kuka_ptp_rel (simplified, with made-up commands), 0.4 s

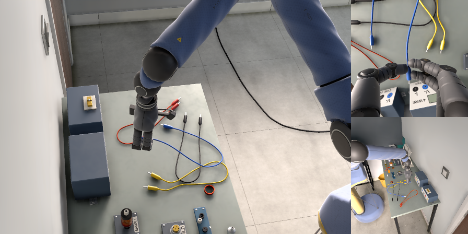R joints -9 124 -2 120 -62 21 74, 545 -593 93, 0 -1 -100, 58 81 0, 2, tips 0 -14 158, 15 6 160, -15 14 160. Torso joints 567. Base. Camera 882 181 1248, -31 -55 -77, -90 42 6

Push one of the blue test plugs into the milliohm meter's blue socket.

PTP_REL {A1 -11.48, A2 3.03, A3 4.96, A4 -5.97, A5 5.09, A6 1.47, A7 -16.85}
GRIP(0.0)
